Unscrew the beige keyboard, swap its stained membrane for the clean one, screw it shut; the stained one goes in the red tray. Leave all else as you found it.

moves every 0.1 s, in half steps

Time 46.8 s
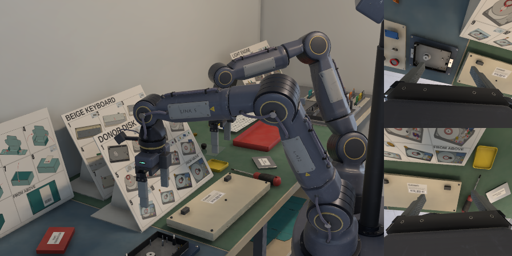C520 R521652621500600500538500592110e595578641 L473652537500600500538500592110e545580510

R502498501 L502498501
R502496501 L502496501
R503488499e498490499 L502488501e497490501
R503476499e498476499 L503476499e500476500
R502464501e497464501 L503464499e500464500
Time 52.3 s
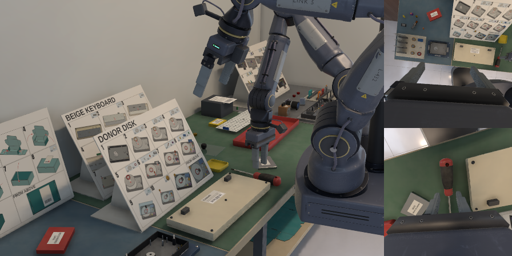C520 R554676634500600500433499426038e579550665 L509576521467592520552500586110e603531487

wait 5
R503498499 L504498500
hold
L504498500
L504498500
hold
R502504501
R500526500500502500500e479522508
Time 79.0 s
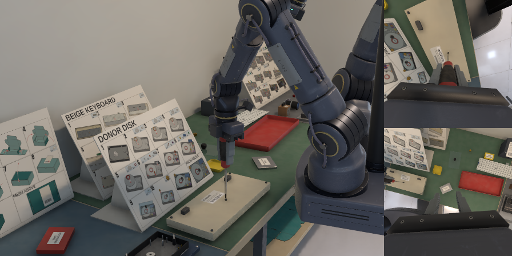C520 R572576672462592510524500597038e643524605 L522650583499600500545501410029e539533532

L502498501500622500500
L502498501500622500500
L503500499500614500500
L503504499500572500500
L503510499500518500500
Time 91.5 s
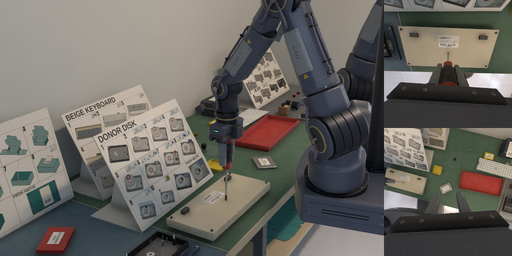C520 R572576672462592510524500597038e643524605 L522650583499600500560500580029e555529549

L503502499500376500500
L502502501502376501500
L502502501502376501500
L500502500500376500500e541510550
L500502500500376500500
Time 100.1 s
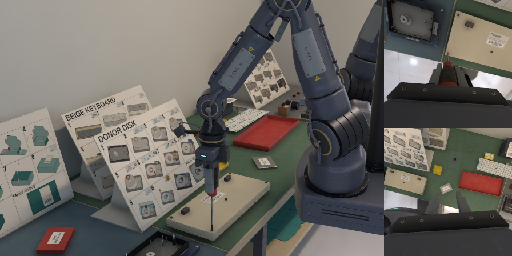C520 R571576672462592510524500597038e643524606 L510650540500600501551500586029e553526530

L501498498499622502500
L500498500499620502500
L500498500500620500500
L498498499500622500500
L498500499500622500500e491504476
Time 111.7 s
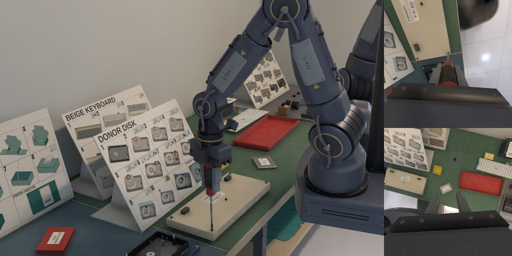C520 R571576672462592510524500597038e643524606 L509650540500600500556500417029e549528515

L501500503499622502500e494504484
L501500503500612500500
L502504501500572500500
L503508499500520500500
L503506499500456500500
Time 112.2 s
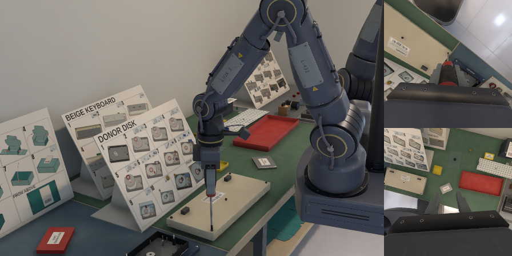C520 R571576672462592510524500597038e643524605 L509651540500600500500500400029e547529513

L501504498502406501500
L503502499502380501500
L503502499502374501500e507494532
L503502499500376500500
L503502499501376498500
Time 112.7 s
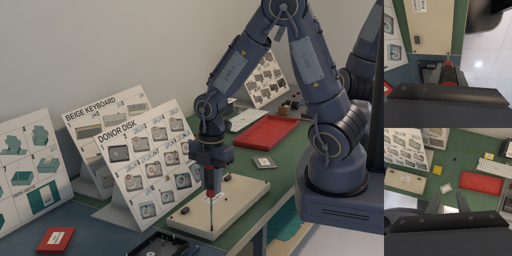C520 R572576672462592510524500597038e643524605 L509651540499600500587500451029e549528519

L503502499503374499500
L504502500502374501500
L504502500502378501500e509496542
L504502502502378501500
L502502501501374498500
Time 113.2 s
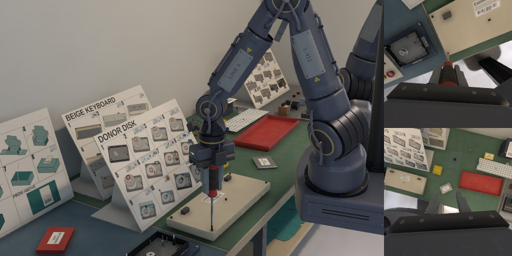C520 R572576672462592510524500597038e643523605 L510651540499600500582501558029e551527528

L502502501501376498500
L502502501502376501500
L504502502502378501500e512506559
L501502503500374500500
L501502503500376500500
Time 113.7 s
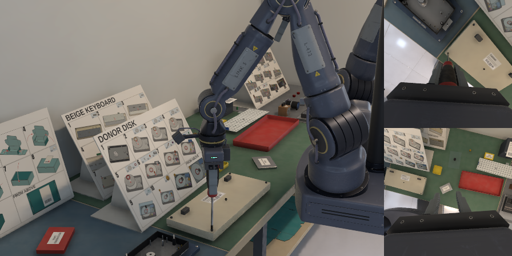C520 R572576672462592510524500597038e643524605 L510651540500600500483500599029e554528542

L501502503500374500500
L501502503502378501500
L499502502500378500500
L499502502500376500500
L499502502500376500500
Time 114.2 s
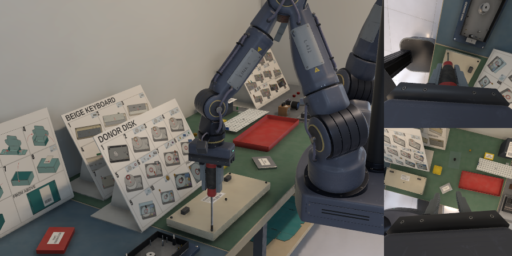C520 R572576672462592510524500597038e643524605 L510651541500600500404500528029e557532558

L500502500502384501500e507536570
L500502500502424501500
L500502500500472500500
hold
hold
L502496501
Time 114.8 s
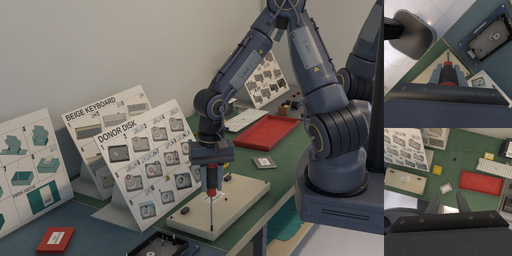C520 R572576672462592510524500597038e643524605 L509651541500600500401500484029e558537568

L503490499500508500500
L503490499500550500500
L503494499502594501500
L504498497500616500500
L502500496499620502500
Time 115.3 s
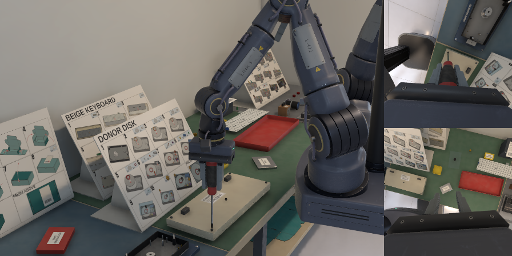C520 R572576672462592510524500597038e643524606 L510649541500600501404500530029e558532558

L502500496499622502500
L504498497500620500500
L504498497500620500500
L501498498500622500500e489490444
L499498497500620500500
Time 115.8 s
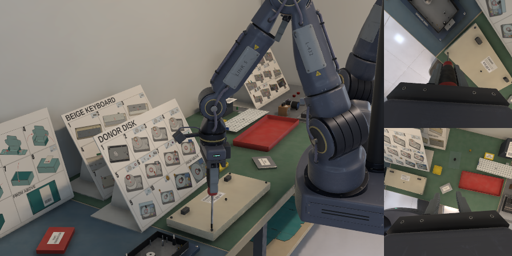C520 R571576672462592510524500597038e643524606 L510650540500600501497499600029e555527540

L499498497499620502500
L502498496499620502500
L501498498497624501500
L501498498498620499500
L500498500500620500500e490502464
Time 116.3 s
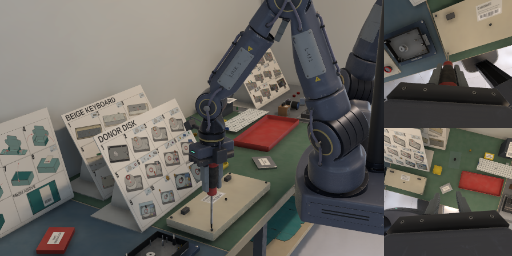C520 R572576672462592510524500597038e643524606 L509650540500600500589500546029e552526527

L500498500500620500500
L500500500499620502500
L500500500499624502500
L500498500500620500500
L500498500500622500500
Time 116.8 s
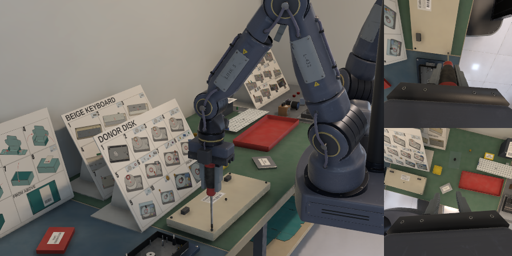C520 R571576672462592510524500597038e643523605 L509650540499600500586501449029e550528518

L500498500500620500500
L502498501500620500500e495506482
L501500503500612500500
L504504502499572502500
L503508499500518500500
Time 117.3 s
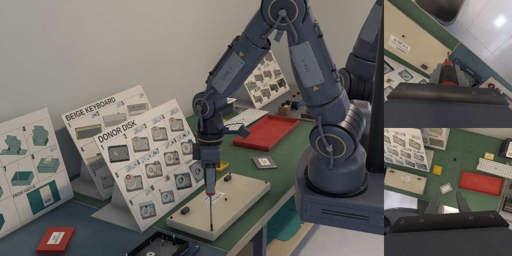C520 R571576672462592510524500597038e643524605 L509650540499600500496500400029e548529513

L503506499500454500500
L501504498500406500500
L503502499502384501500
L503502499502378501500
L503502499502376501500e508494535
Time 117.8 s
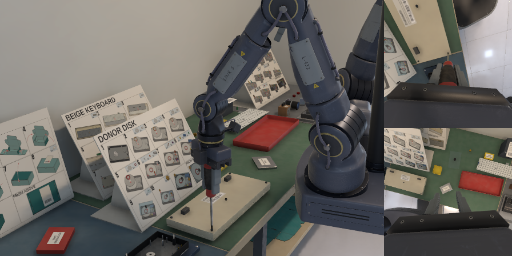C520 R572576672462592510524500597038e643524605 L509651540499600500567501426029e549528517

L503502499503378499500
L503502499503376499500
L504502500500376500500
L504502502500374500500
L504502502502376501500e509498546
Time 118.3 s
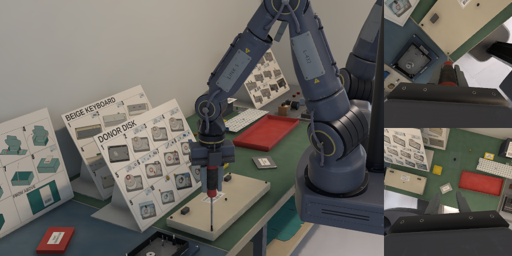C520 R572576672462592510524500597038e643524605 L509651540499600500596501527029e551527526

L502502501503376499500
L502502501503376499500
L504502502502376501500
L503502504500376500500e511506561
L501502503500378500500
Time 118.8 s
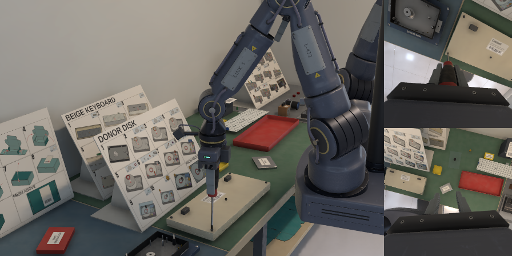C520 R572576672462592510524500597038e643524605 L510651540500600500516500599029e554527539

L501502503502378501500
L501502503502374501500e511516567
L499502502502374501500
L499502502500376500500
L499502502500378500500
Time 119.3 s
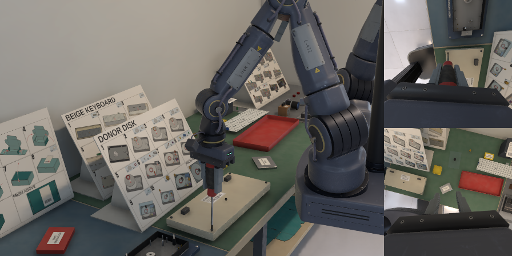C520 R572576672462592510524500597038e643524605 L510651541500600500419500558029e557531556

L499502502500376500500e509536575
L500502500500384500500
L500502500500426500500
hold
hold
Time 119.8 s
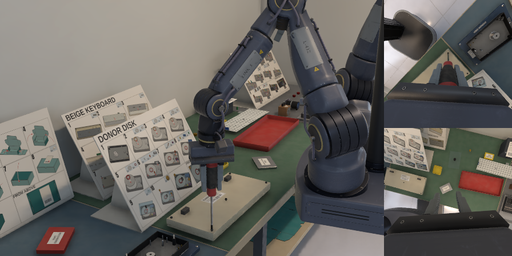C520 R572576672462592510524500597038e643524605 L509651541500600500401500485029e559538569

hold
L501496498
L503490499502506501500
L503492499502548501500
L503496499500594500500
L502498496499618502500e493470439
